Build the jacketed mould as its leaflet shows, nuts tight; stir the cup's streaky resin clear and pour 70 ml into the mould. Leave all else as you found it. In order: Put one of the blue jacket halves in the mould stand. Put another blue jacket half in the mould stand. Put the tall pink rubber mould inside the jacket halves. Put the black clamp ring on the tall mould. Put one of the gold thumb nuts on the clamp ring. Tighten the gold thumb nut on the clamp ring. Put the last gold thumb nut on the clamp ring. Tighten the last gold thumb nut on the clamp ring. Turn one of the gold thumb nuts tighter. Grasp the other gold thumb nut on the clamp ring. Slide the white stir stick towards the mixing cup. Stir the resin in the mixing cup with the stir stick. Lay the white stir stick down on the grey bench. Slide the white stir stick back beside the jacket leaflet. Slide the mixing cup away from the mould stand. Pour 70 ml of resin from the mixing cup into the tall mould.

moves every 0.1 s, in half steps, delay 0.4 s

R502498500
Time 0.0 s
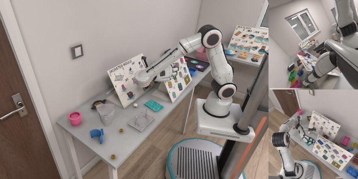C534 R551646538508532594599487496136t521485675i530648677m506649678r482650673l460647646e597574482

hold
Ri501500500m501500500r500485502l500497502
R502500502i503500500m502500500r501441491l502469509
Ri503500500m503500500r502417458l509424494
Rr503432425l510415454
Rr502470436l506448436
Rl501487452
Rr501500492l500500482
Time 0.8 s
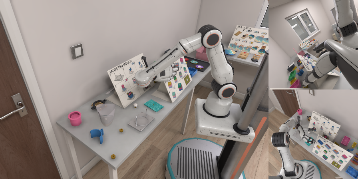C534 R551646538508532594599487496136t521485675i532648677m507649678r483605669l462625654e597574482

Ri501498501r501500497l501501492
R503498512496498498500t500506501i501491501m500494500l501501495
R501496532490494495500t500511502i500486501m500488500
R500496566483486490500t500512501i500489500m500488500
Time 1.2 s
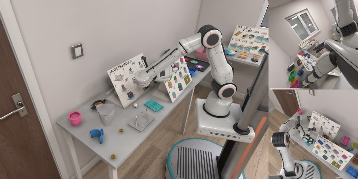C534 R551646538508532594599487496136t521484675i533648677m509649678r485557596l469554590e597574482

R499494598475478486500t500512500i500490500m500488500
R501492619468474479500t500510500i500489500m500488500
R505492623466472475500t500511500i500489500m500488500
R513492624464468473500t500511500i500490500m500488500
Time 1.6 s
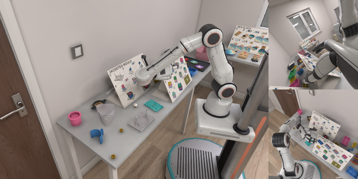C534 R551646543506537593599484500124t521493677i533636678m509640678r486557594l470555585e598574483

R523490625464466473500t500510500i500489500m500488500
R531488623462466472500t500510500i500489500m500488500
R533490622462466472500t500510500i500489500m500488500
R535496622462466472500t500510500i500488500m500488500
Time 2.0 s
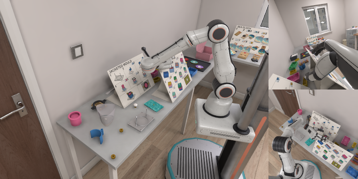C534 R550647568497557582592470524096t521507677i534622678m509625678r486557594l470555585e608570489

R537508622462464472500t500510500i500487500m500488500
R538528612464464477500t500510500i500487500m500488500
R539548602466466479500t500510500i500488500m500488500
R541564598468466479500t500511500i500493500m500495500
